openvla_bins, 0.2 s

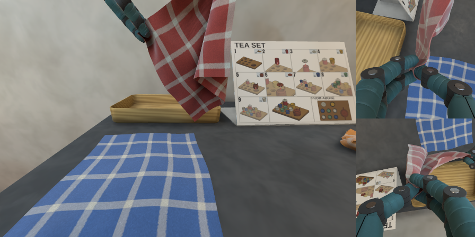R 78 -315 166, 0 92 39, -99 -5 11, 0, tips 0 -4 145, 12 1 147, -12 4 147. L -71 -179 237, 64 65 41, 18 39 -90, 0, tips 0 5 146, 12 -5 148, -12 -4 147. Base. Head 0 23. Camera 975, 0 -92 -39

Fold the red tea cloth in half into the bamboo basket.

128 129 130 128 101 117 0 128 128 128 128 128 128 128 128 128 120 122 127 125 126 140 0 128 128 128 128 128 128 128 128 128 128 128 128 128 128
